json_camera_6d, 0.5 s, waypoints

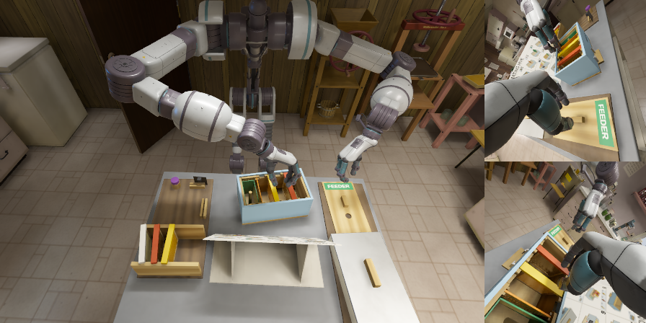R 149 75 984, 4 83 55, 98 -13 13, 27, tips 22 34 154, 30 82 154, 6 81 154. L 431 51 1046, 14 82 56, 88 -37 31, 31, tips 21 -32 153, 30 -84 155, 6 -84 154. Base. Camera 954, 0 -68 -73
{"right": {"position": [0.149, 0.075, 0.984], "rotation": [-0.174, -0.537, 0.825, 0.984, -0.126, 0.126], "gripper": 0.027, "thumb": [0.022, 0.034, 0.154], "index": [0.030, 0.082, 0.154], "middle": [0.006, 0.081, 0.154]}, "left": {"position": [0.431, 0.051, 1.046], "rotation": [-0.461, -0.444, 0.769, 0.876, -0.366, 0.315], "gripper": 0.031, "thumb": [0.021, -0.032, 0.153], "index": [0.030, -0.084, 0.155], "middle": [0.006, -0.084, 0.154]}, "base": [0.000, 0.000, 0.000]}

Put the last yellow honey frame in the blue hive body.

{"right": {"position": [-0.024, 0.145, 0.926], "rotation": [-0.097, -0.600, 0.794, 0.995, -0.072, 0.066], "gripper": 0.026, "thumb": [0.021, 0.034, 0.154], "index": [0.030, 0.082, 0.155], "middle": [0.006, 0.081, 0.155]}, "left": {"position": [0.430, 0.052, 1.046], "rotation": [-0.461, -0.444, 0.768, 0.876, -0.368, 0.313], "gripper": 0.031, "thumb": [0.022, -0.032, 0.153], "index": [0.030, -0.083, 0.155], "middle": [0.006, -0.084, 0.154]}, "base": [0.000, 0.000, 0.000]}
